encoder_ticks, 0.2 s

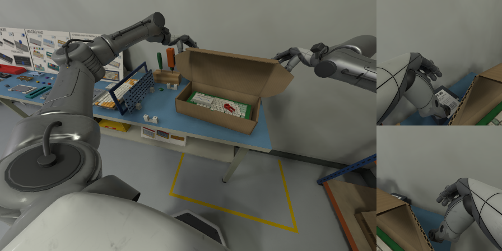R joints 85 51 -73 86 80 -29 53, 821 -51 224, 10 58 -81, 92 26 30, 66, tips 12 12 134, 25 94 135, 7 94 135, -11 95 131. L joints 73 70 -56 73 119 -44 3, 810 356 223, 14 -58 -80, -93 19 -30, 69, tips 12 -8 134, 25 -94 136, 6 -93 135, -12 -95 131. Torso joints 563. Base. Camera 128 37 480, 60 30 -74, 45 -89 0
3020,2628,1214,3031,2959,1720,2647,66,12,12,134,25,94,135,7,94,135,-11,95,131,2879,2842,1414,2873,3404,1547,2083,69,12,-8,134,25,-94,136,6,-93,135,-12,-95,131,563,0,0,2048

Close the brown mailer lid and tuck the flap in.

3015,2646,1196,3073,2754,1676,2814,69,11,9,134,25,94,135,7,94,135,-11,94,131,2896,2890,1335,2960,3274,1652,2206,69,12,-7,134,25,-93,136,7,-93,135,-11,-94,132,563,0,0,2048
